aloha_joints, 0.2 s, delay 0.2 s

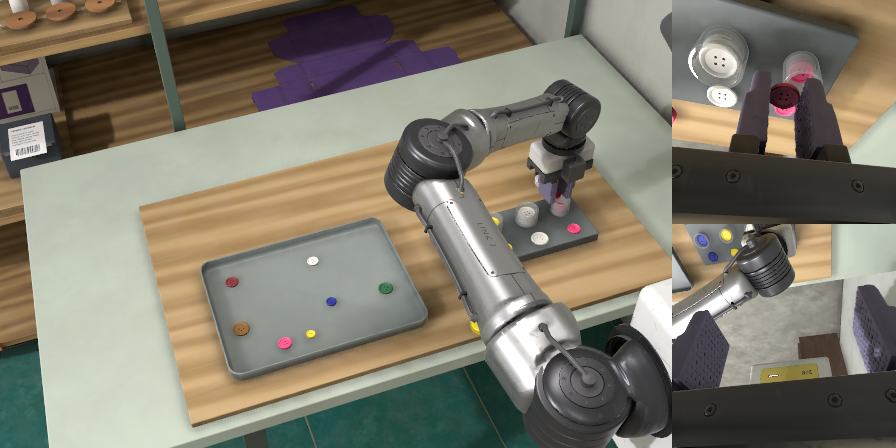R joints 128 7 -101 47 122 -111 42, 581 -75 1285, 0 0 -100, 0 -100 0, 94. L joints 100 8 -107 84 102 -76 77, 530 -37 910, -1 0 -100, 7 -100 0, 21. Torso joints 244. Base. Camera -402 622 1949, 68 -19 -71, -32 -95 -5
[1.749, 0.140, -1.876, 1.473, 1.785, -1.320, 1.346, 0.23, 2.227, 0.130, -1.766, 0.816, 2.127, -1.938, 0.726, 1.00, 0.244, 0.000, 0.000, 0.000]

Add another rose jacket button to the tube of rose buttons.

[1.720, 0.103, -1.877, 1.442, 1.763, -1.302, 1.346, 0.00, 2.227, 0.131, -1.766, 0.817, 2.127, -1.938, 0.726, 1.00, 0.244, 0.000, 0.000, 0.000]
